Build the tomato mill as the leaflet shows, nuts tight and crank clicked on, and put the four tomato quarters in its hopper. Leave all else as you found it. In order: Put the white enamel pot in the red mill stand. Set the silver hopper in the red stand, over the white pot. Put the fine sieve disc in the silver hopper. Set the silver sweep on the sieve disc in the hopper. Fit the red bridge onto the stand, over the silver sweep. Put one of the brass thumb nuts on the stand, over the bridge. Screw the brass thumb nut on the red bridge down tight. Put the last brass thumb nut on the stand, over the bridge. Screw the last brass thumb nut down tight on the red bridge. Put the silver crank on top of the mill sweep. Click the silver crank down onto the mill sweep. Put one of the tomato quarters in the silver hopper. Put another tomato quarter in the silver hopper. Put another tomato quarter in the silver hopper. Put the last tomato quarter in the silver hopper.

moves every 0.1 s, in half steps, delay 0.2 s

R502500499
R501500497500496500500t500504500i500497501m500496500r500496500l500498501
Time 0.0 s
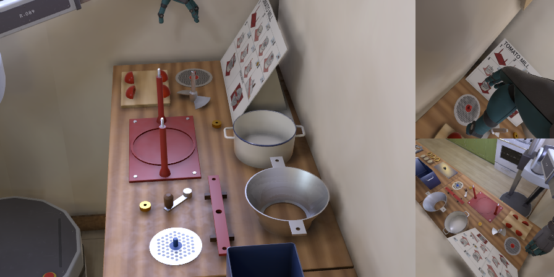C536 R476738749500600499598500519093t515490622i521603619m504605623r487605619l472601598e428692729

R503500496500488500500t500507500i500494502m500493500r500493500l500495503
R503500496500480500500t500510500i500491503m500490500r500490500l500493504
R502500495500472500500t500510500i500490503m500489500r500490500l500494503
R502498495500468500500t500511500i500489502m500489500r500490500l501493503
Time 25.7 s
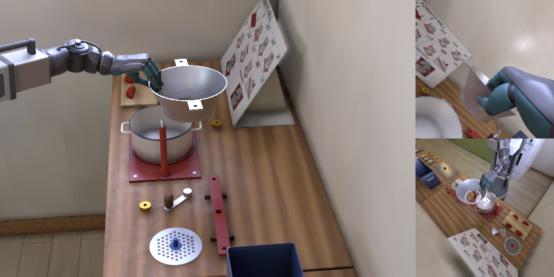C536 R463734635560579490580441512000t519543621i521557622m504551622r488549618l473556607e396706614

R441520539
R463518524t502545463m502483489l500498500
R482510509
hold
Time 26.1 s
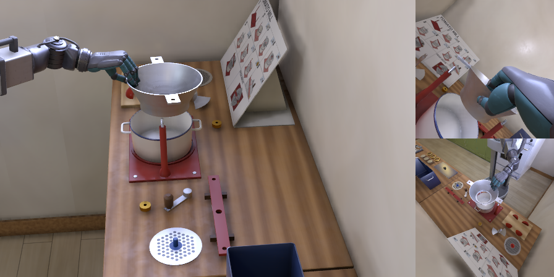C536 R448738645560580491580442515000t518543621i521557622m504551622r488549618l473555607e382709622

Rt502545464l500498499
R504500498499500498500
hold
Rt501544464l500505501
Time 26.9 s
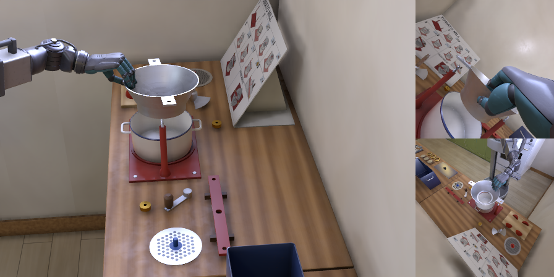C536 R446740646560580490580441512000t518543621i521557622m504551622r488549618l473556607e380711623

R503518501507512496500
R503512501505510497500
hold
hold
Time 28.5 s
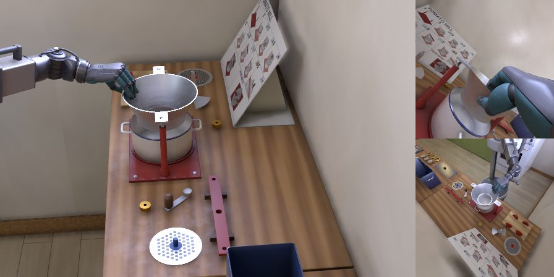C536 R446748647561579491579439499000t518543621i521557622m504551622r488549618l473557607e380719628

R501508497
R502508499
R502508499
R501508497
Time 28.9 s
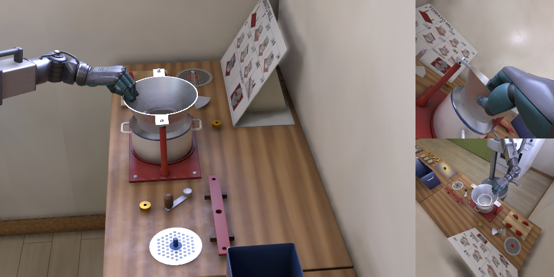C536 R446751647561579491579439499000t518543621i521557622m504551622r488549618l473557607e380721628

R499510498
R500510500
R502506499
R501502497
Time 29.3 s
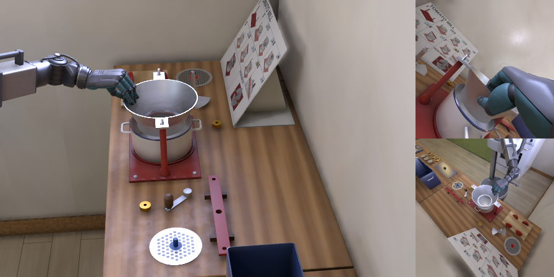C536 R446753647561579491579439499000t518543621i521557622m504551622r488549618l473557607e380723628

R501500497
hold
R502498499
hold
hold
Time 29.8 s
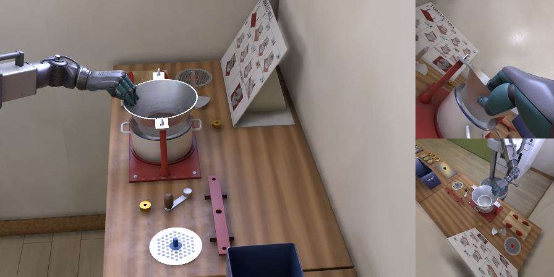C536 R446754647561579491579439499000t518543621i521557622m504551622r488549618l473557607e380724628

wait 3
R503500496500500500500t498526486i499485495m501490495r500499499
Rt500501500i500501500m500499500r500499500
Rt500499500m500501500r500501500l500501500
hold
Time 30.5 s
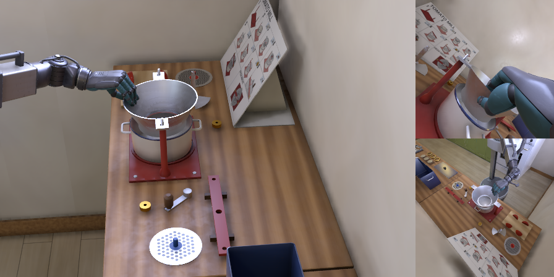C536 R446754647561579491579439499000t518542621i520557622m504551623r488550618l473557607e380724628

Rt499500499i500501500m500501499r500502500l500502500
Rt499500499i500501500m500501499r500502500l500502500
R502500499t499496499i500505501m500505500r500505500l500505500
Rt498490500i500509501m500509500r500509500l499510501
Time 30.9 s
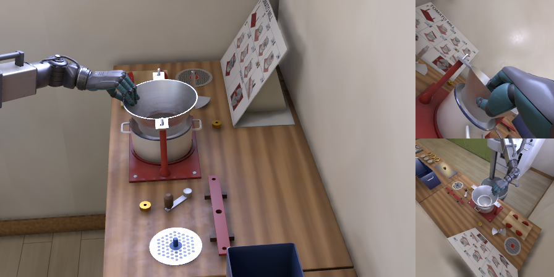C536 R446754647561579491579439499001t519540621i520559622m504553623r488551618l473558607e380724628

Rt497487500i501512500m500512500r500512501l500511501
Rt498490501m500510500r500511501l500511500
Rt498495501i500504500r500509501l500506500
R502500499i500499500r500505500l500502500
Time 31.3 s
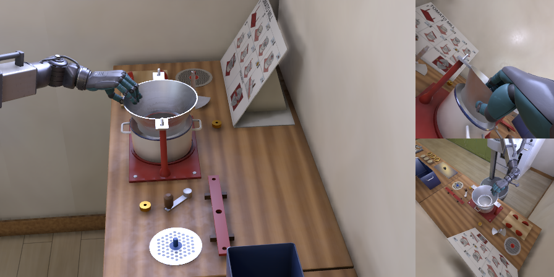C536 R446754647561579491579439499022t516530621i521569623m504564622r488562619l473569608e380724628

Rm500501500l500499500
R494484501i500497500
R483466502l500498500
R471446504i500498500
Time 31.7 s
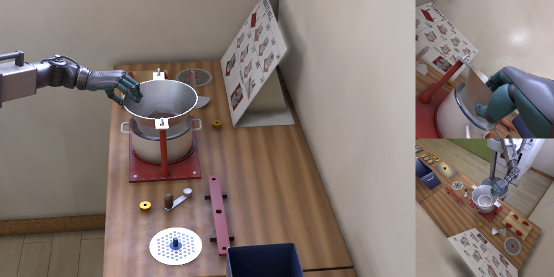C536 R446753647561579491579439499027t515526622i521570623m504568622r488568619l473572608e380724628

R463432506
R471440504
R487460496
R515474477502502504500
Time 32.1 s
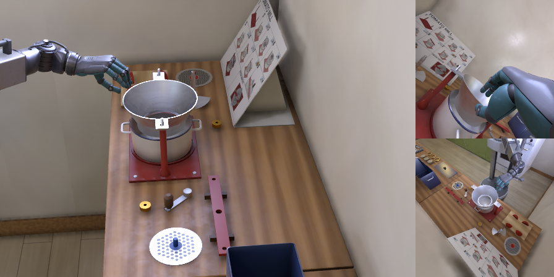C536 R439741649561579491579439499026t515526622i521568623m504568622r488569619l473571608e374714629

R541482454502502508500
R564488436502504517500
R573490428505506527500
R579494426505508531500
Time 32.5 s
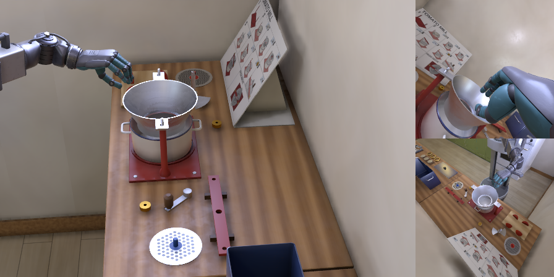C536 R443736642557582491582443497026t515526622i521568623m504568622r488569619l473571608e376708624

R580494427506510533500
R582496428508510532500
R583498430508508532500
R584502432508508532500
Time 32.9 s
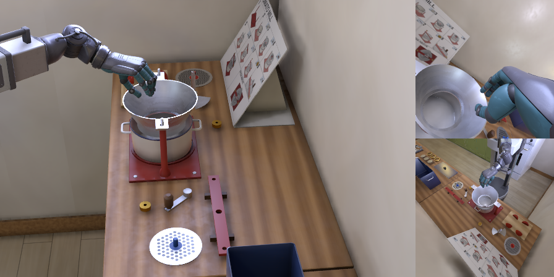C536 R460735626535593492593465490026t515526622i521568623m504568622r488569619l473571608e395697613

R587502433509510531500
R584504436508510529500
R579504439507508526500
R562502450504504516500
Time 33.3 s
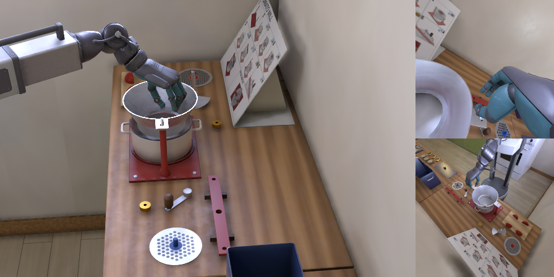C536 R477736612510599497598489481026t515526622i521568623m504568622r488569619l473571608e420690602

R543500465503502505500
R521500480
R507500492500500500500
hold
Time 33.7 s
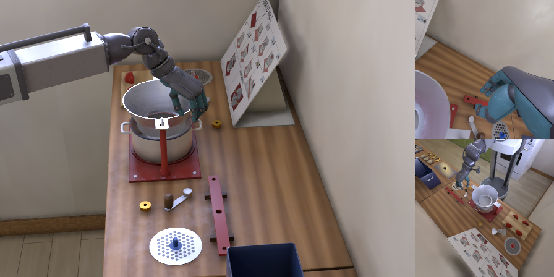C536 R489736602500600500598500478026t515527622i521568623m504568622r488569619l473571608e438686594

hold
B500501500
B501507500
B503516500
B505525500
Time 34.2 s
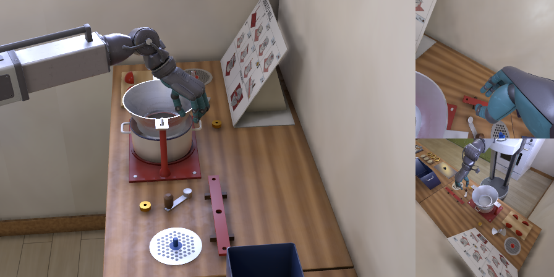C536 R489736602500600500598500479026t515527622i521568623m504568622r488569619l473571608e439686593

B507534500
B508542501
B509549501
B510555500
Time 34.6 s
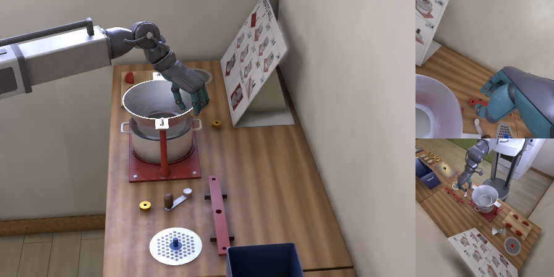C536 R489736612500600500598500479026t515527622i521568623m504568622r488569619l473571608e439686604

B511559500
B512563500
B513565501
B513566501
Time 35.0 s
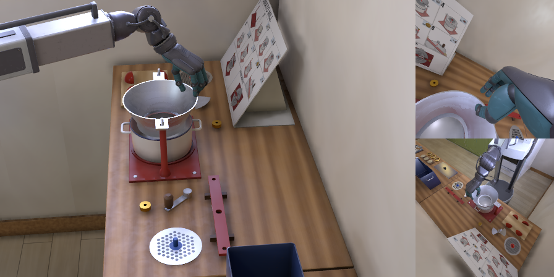C536 R488736637500600500598500479026t515527622i521568623m504568622r488569619l473571608e438686628

B513566500
B512565500
B512561500
B511557500
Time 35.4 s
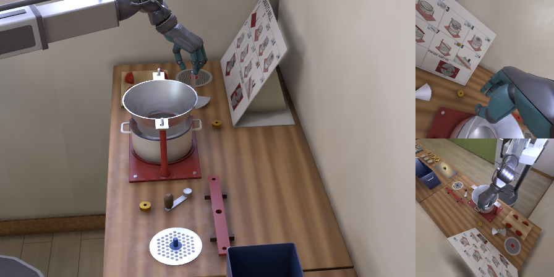C536 R488736667500600500598500479026t515527622i521568623m504568622r488569619l473571608e438686658

B510551501
B508545501
B507537500
B505529500
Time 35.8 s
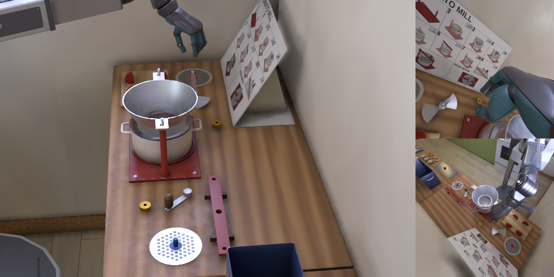C536 R487736694500600499598500479026t515527622i521568623m504568622r488569619l473571608e437686684

B504520500
B502510500
hold
hold
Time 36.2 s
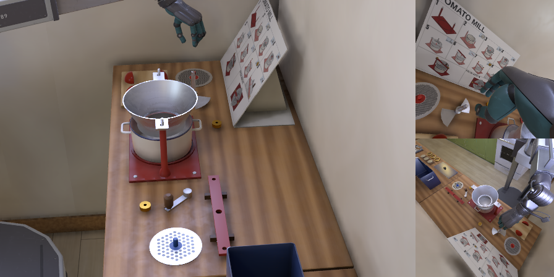C536 R487736707500600499598500479026t515527622i521568623m504568622r488569619l473571608e437686698

hold
hold
hold
Rt500497501i500506501m500497499r500499500
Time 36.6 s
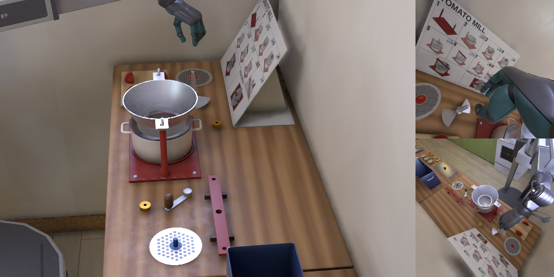C536 R487736707500600500598500479026t515527622i521568623m504568622r488569619l473571608e437686698

Rt500486502i498517500m501486492r500490496l501495500
Rt500473501i496528497m501477481r501477485l504480494
Rt500469499i495528495m502474469r502471473l508467479
Rt500477498m501486476r504475466l507471469
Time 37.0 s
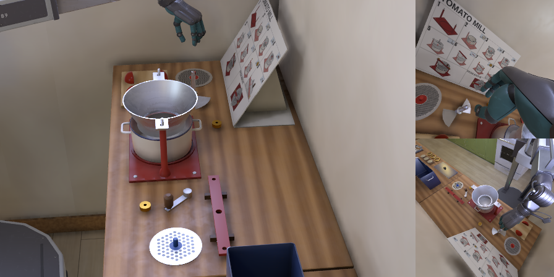C536 R487736708500600500598500479031t515522623i521575624m504563620r488566618l473570608e437686699

Ri498509497m501493488r502485474l505483473
Rt500495499m501497493r501494486l503494482
Rl502499493
R502502499t500501500i500499501r500500498l502499495
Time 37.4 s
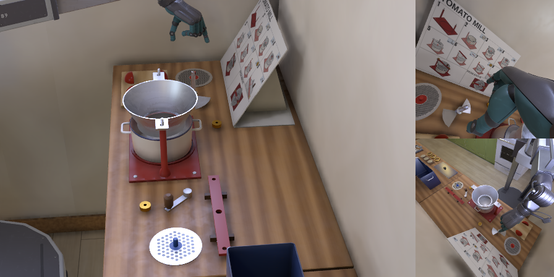C536 R487736708500600500598500479064t515492622i516602619m506539591r491533583l480535580e437686699

R502510508t500505500i500495502
R504524521t500509500i499492502
R506548538500494500500t500510500i499491503
R506570551500488500500t500511500i500490502
